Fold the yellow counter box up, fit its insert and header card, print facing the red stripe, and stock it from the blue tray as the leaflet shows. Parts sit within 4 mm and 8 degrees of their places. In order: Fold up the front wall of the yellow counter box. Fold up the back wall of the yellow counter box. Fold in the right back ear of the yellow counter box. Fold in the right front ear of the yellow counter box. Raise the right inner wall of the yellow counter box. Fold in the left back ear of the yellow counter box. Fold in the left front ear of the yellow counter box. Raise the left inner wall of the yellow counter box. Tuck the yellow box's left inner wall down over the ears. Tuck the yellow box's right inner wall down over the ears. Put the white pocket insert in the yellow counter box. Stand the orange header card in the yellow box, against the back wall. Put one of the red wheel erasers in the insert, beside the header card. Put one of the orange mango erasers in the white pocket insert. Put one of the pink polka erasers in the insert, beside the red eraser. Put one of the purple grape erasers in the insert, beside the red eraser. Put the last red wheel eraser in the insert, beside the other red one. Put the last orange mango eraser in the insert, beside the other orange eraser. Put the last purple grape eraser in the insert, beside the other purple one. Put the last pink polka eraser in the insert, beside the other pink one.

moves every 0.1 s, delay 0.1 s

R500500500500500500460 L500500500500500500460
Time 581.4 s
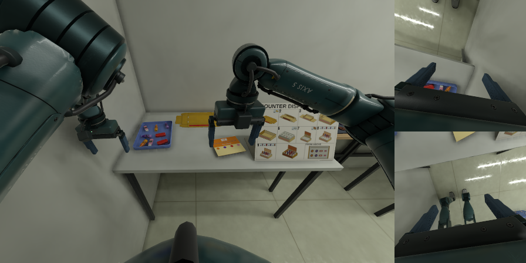C538 R523567322500600501600500506110e592538304 L414594338500600500400500493110e463504293 E496538

R512506499500512500460e515494491 L500500500500500500460
R531515497500530500460e534486477 L500500500500500500460
R541522495500542500460e542493470 L500499500500500500460
R540525495500546500460e537505471 L501499500500500500460
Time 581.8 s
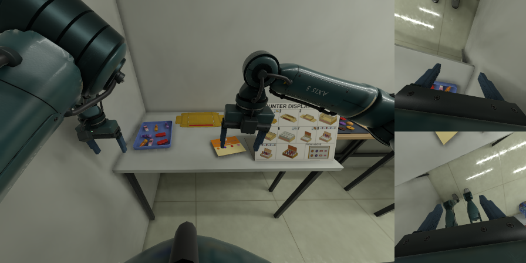C538 R533572321500600501595501469078e603535296 L414594338500600500400500493080e463504293 E496538

R535527496499546500460e529510474 L500501500500500500460
R530528497499546500460 L500501500500500500460
R524530498500546500460 L500500500500500500460
R519532498500546499460 L500499500500500500460
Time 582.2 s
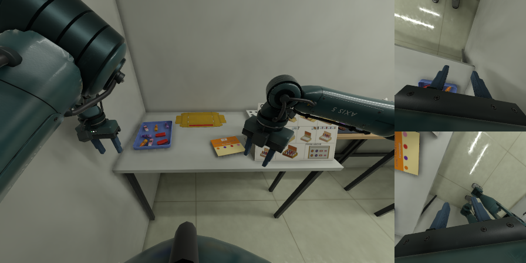C538 R547585319499600500554501416042e613540286 L414594338500600500400500493044e463504293 E496538

R514535498500538499460 L500500500500500500460
R510538499500526500467 L499500500500500500465
R505529499500514500500 L500500500
R502514499
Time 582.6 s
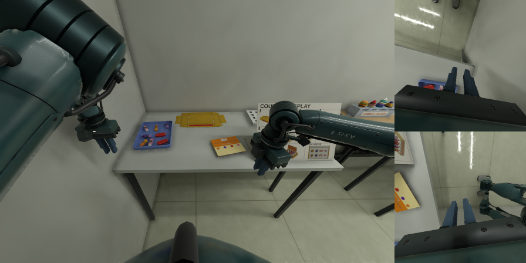C538 R551599319500600500516500401006e616545282 L414594338500600500400500493008e463504293 E496538

R500503500500501500500
hold
hold
B500499500
B500495500
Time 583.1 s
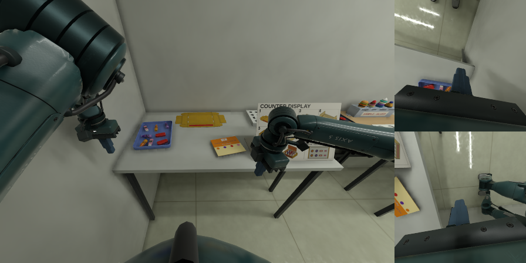C538 R551600319500600500515500401000e617545281 L414594338500600500400500493000e463504293 E496538

B501489500
B502483500
B502478500
B502474500
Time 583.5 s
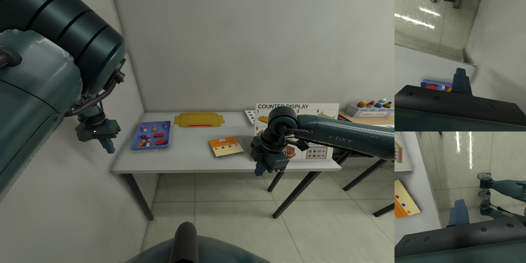C538 R551600319500600500515500401000e618545282 L414594338500600500400500493000e465504293 E496538

B503471500
B503468499
B503465499
L500500500 B503463500
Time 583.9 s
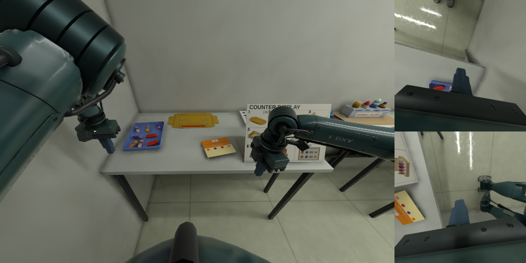C538 R551600319500600500515500401000e617545281 L414594338500600500400500493000e463504292 E496538

B503463500
B503464500
B504464499
B504466500
